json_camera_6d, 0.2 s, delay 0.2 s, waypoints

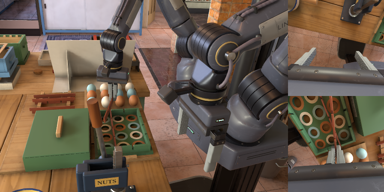R -120 4 990, -6 86 50, -99 -10 5, 3. L 110 107 552, -6 86 50, -33 -49 81, 110. Base. Camera 631, 6 -86 -50
{"right": {"position": [-0.120, 0.004, 0.990], "rotation": [-0.096, 0.495, -0.864, -0.994, -0.100, 0.053], "gripper": 0.003}, "left": {"position": [0.110, 0.107, 0.552], "rotation": [-0.942, 0.118, -0.315, -0.331, -0.490, 0.806], "gripper": 0.110}, "base": [0.000, 0.000, 0.000]}

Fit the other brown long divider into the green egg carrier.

{"right": {"position": [-0.071, 0.039, 0.975], "rotation": [0.065, 0.505, -0.861, -0.996, -0.020, -0.088], "gripper": 0.000}, "left": {"position": [0.110, 0.107, 0.553], "rotation": [-0.941, 0.117, -0.316, -0.331, -0.491, 0.806], "gripper": 0.110}, "base": [0.000, 0.000, 0.000]}
